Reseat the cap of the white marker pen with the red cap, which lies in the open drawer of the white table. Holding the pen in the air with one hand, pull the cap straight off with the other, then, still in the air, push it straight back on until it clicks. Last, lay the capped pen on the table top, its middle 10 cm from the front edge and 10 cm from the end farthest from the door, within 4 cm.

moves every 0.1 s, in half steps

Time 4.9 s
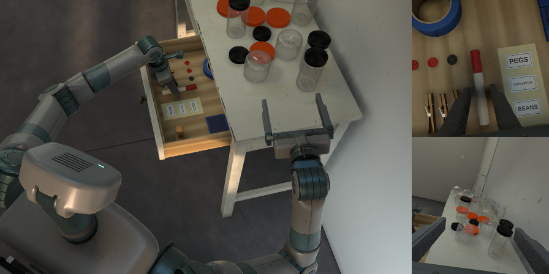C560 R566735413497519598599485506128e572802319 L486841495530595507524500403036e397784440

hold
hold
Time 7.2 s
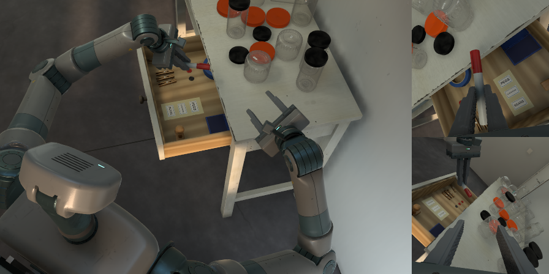C560 R547749419473546585567446550061e583790320 L498784479542586527484537408016e395765449

R468526513489474469500e508470533 L578450383530534495500
R468524513489474470493e506470536 L578452381530534497500
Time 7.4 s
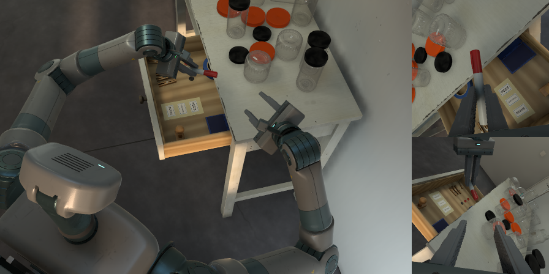C560 R545751420472550582561443555052e584787323 L502781472545584530478543413016e399766449

R465528518488476472500e499476539 L578454383528534496500
R459532525491480477500 L572454390526532496500
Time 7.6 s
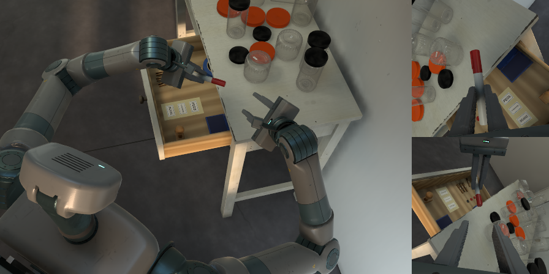C560 R542754421470556577549440563045e584785326 L511776460550580533468552421016e405765449

R450540537494486484500 L559462407521528497500
R443546550 L544470428517522496500
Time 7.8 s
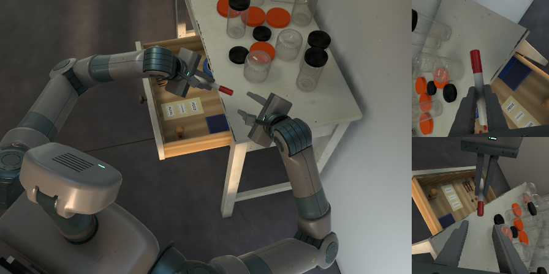C560 R538757424470560574543439566045e583784329 L516773451554577534462558428016e410764449

R448542551 L527482457
R459534543
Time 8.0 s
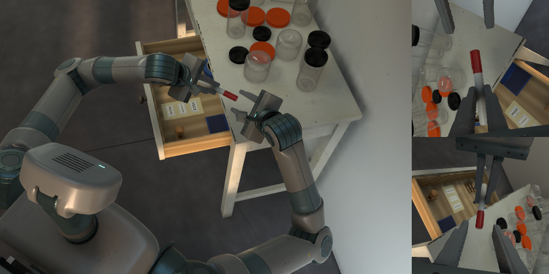C560 R534761429469560574541439567045e580786333 L519771447556575534459561432016e413764449

R475520527
hold
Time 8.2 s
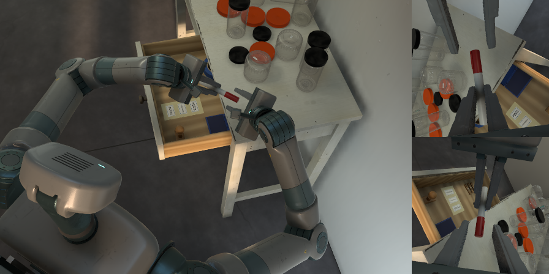C560 R531763432470561574541439567045e578787334 L520771446556575534459562433016e414764449

hold
R498498500
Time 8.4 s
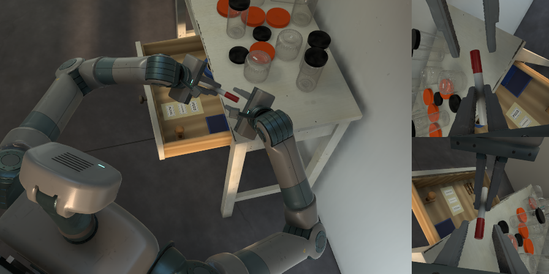C560 R531764433470560574541438567045e578787335 L520771446557575534459562433016e414764449

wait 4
R497496497
hold
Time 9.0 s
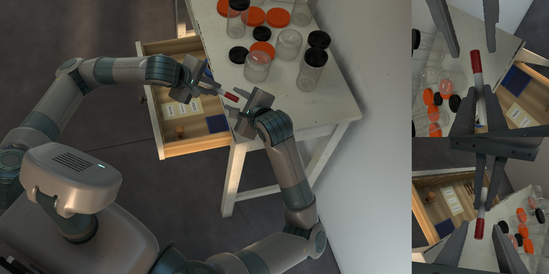C560 R531764433470560574541439567045e578787335 L520771446557575534459561433016e414764449

hold
hold
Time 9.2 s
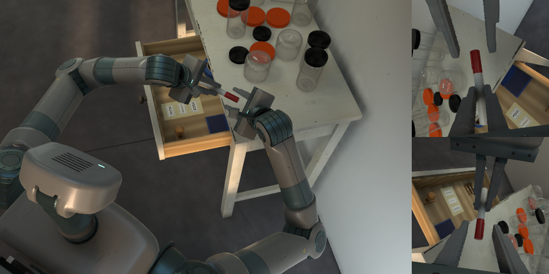C560 R531763432470560574541438567045e578787335 L520771446557575534459561433016e414764449

hold
R498506508500500500497
R496516516500500500494
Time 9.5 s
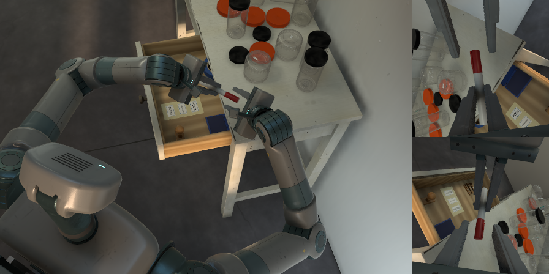C560 R531764433470560574541438567042e577787335 L520771446557575534459561433016e414764449

R494524523
R493526527500500500497
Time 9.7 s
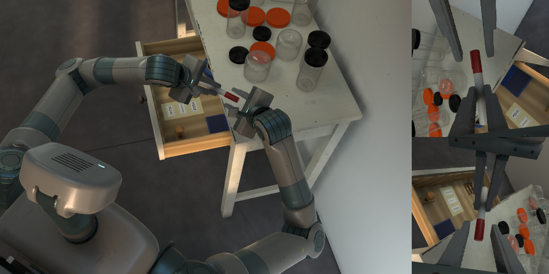C560 R530766435469560574541439567039e576788335 L520771446556575534459561433016e414764449

R493526527
R494524525e480518505
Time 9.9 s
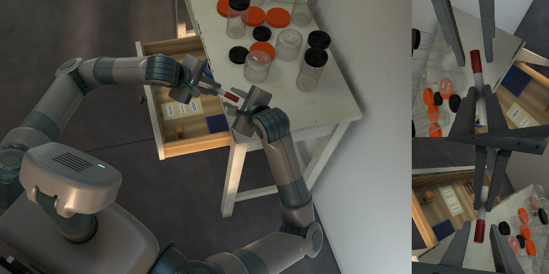C560 R530768437469560573541439568036e575789336 L520771446556575534459561433016e414764449

R496516516
hold
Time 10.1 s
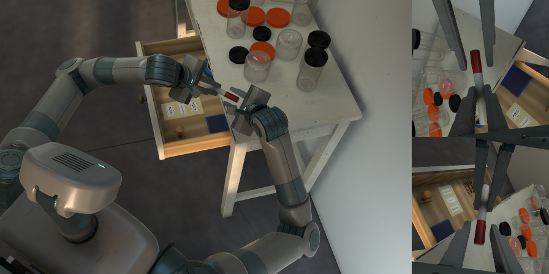C560 R530770439469561573541439568036e574790336 L520771446557575534459562433016e414764449

L499498498
R500498500502500500492
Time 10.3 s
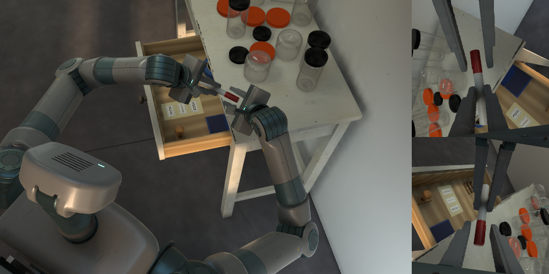C560 R530770439469560573541439568036e573790336 L520771446557575534459562433016e414764449

hold
hold
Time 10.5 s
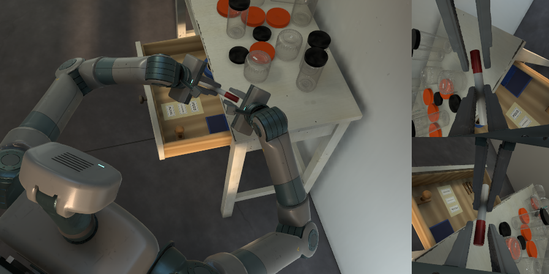C560 R530770440469560574541438567028e573791336 L520771446557575534459562433016e414764449

R499498498
R499498498500500500472
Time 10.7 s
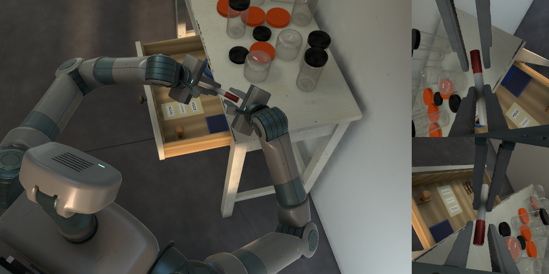C560 R530770440469560574541438567028e573791336 L520771446557575534459561433016e414764449

hold
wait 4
R503498495499500498500 L499498498501500502500
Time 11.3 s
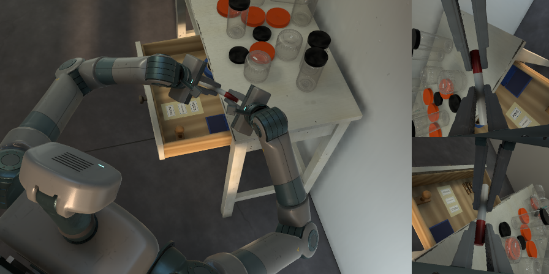C560 R530770440469560574541438567017e573791336 L520771446557575534459561432016e414764449

R510498492
R517498488499502498500 L498498500501498502500
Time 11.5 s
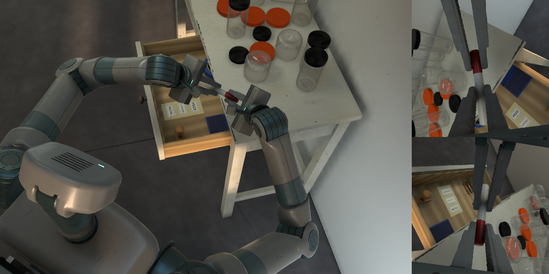C560 R530770439469560574541438567017e574791336 L520771446556575534459561433016e414763449

R525500483 L496498501503498503500
R534498479499504496500
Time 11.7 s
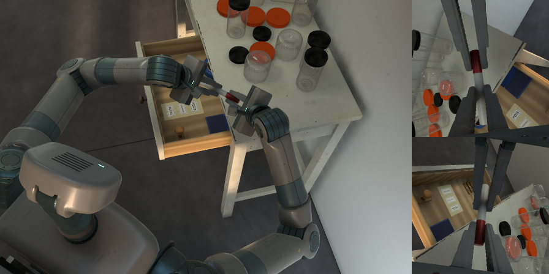C560 R531770439469560574541438567017e574791335 L521771445557575534459562433016e415764449

R543498473
R542496471500500498500
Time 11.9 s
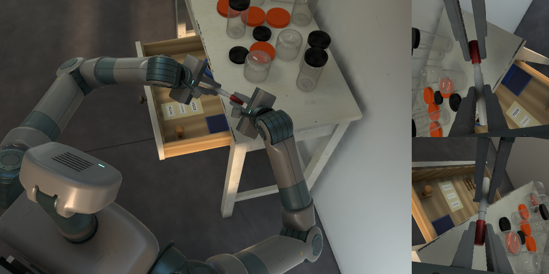C560 R534770437471561574541438567017e576790332 L520771446556575535459562433016e415763449

R542498473500498502500 L501498496498502500500
R539498476
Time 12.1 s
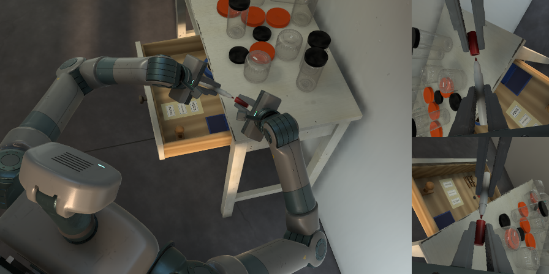C560 R538770434471561574541438567017e578790329 L519771446555575536459562433016e415763449

R532498479501498502500 L500498498499502498500
R520498484
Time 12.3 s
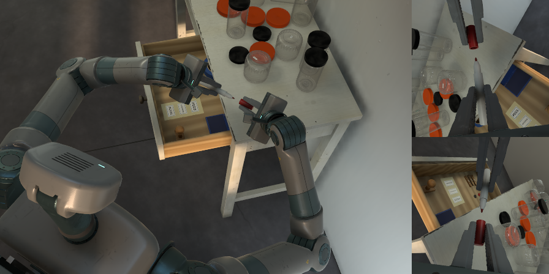C560 R541770433470560574541438567017e580789327 L520771446556575535459561433016e414763449

hold
hold
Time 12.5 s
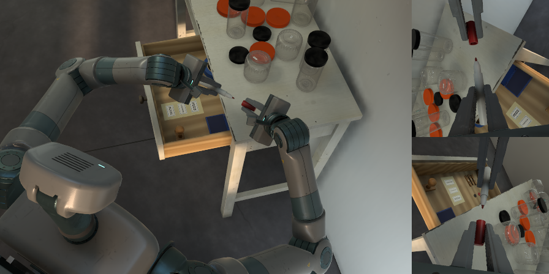C560 R542770432469560574541438567017e581790325 L520771446556575535459562433016e414763449

hold
hold
R488498505
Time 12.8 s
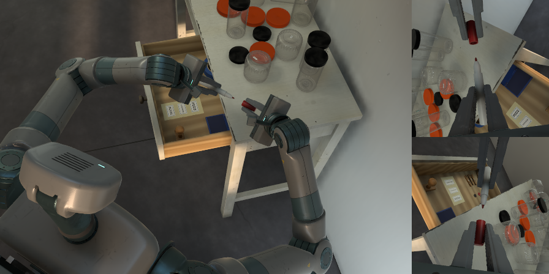C560 R542770432469560574541438567017e581790325 L520771446556575534459562433016e414763449

R476498513e484506525
R464498520
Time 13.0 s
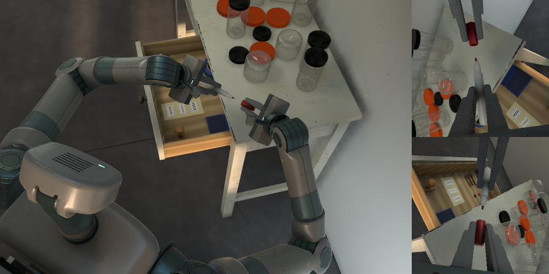C560 R541770432469560574541438567017e580790326 L520771446556575535459562433016e414763449

R460498521
R462498520
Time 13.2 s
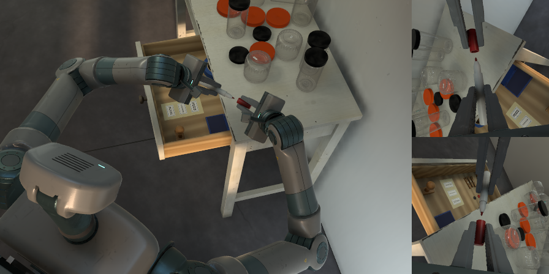C560 R538770435469560574541438567017e578790329 L520771446556575534459562433016e414764449

R468496515
R477496511
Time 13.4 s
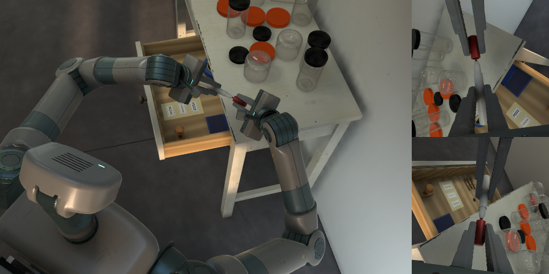C560 R535770436469560574541438567017e577791331 L520771446556575534459562433016e414763449

R484498506
R491498504
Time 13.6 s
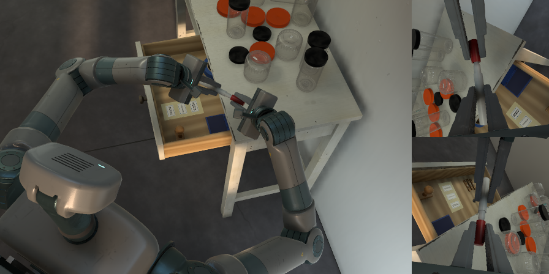C560 R534770437470560574541438567017e576790332 L520771446556575534459562433016e414763449

hold
hold
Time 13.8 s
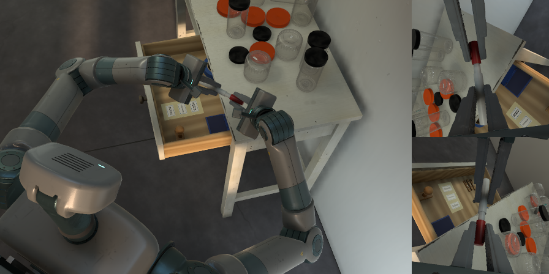C560 R533770437469560574541438567017e576790333 L520771446556575534459562433016e414763449

hold
R498498500
R496498499
R494498501
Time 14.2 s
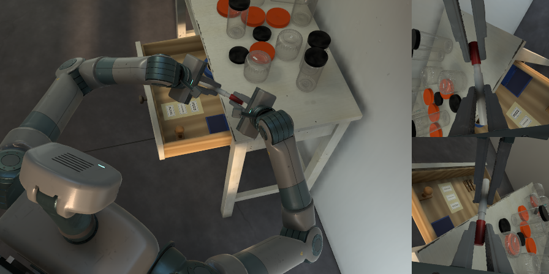C560 R533770437469560574541438567017e576790333 L520771446556575534459562433016e414763449

R491498502
R491498504
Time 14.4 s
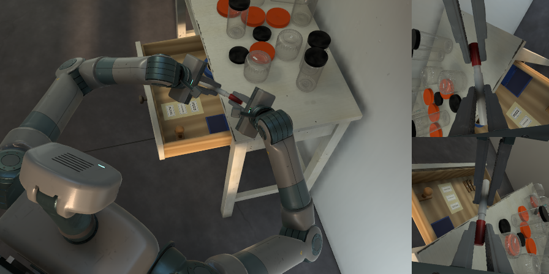C560 R532770438469560574541438567017e576790333 L520771446556575534459562433016e414763449

R491500504
R493500502
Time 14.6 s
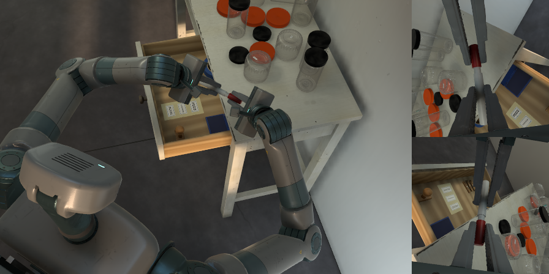C560 R532770438469560574541438567017e575790334 L520771446556575534459562433016e414763449

hold
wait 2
R494498501
